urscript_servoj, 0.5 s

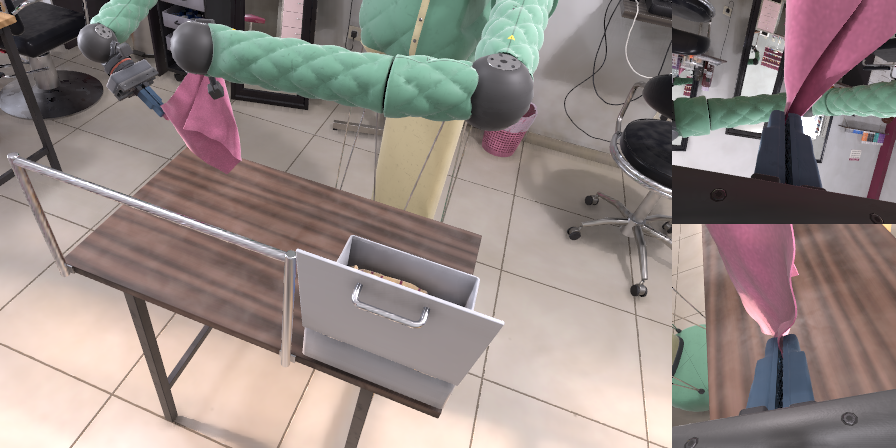R joints 49 65 -61 98 128 -69 -84, 708 -336 987, -13 82 -57, 99 16 1, 2. L joints 86 21 -91 91 -26 69 -84, 659 -190 1194, -70 -62 -36, 67 -74 -1, 2. Torso joints 781. Camera 1330 587 1653, -62 -38 -69, -60 80 10
servoj([0.8626, 1.1362, -1.0643, 1.7187, 2.2325, -1.2008, -1.4581]) # right
rq_move(250) # right
servoj([1.5070, 0.3640, -1.5848, 1.5879, -0.4472, 1.2001, -1.4578]) # left
rq_move(251) # left
set_torso([0.781])

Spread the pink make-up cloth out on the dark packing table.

servoj([0.9657, 1.1719, -1.1029, 1.7555, 2.0869, -1.2856, -1.3646]) # right
rq_move(245) # right
servoj([1.5397, 0.4667, -1.6426, 1.7563, -0.5134, 0.8842, -1.3300]) # left
rq_move(246) # left
set_torso([0.780])
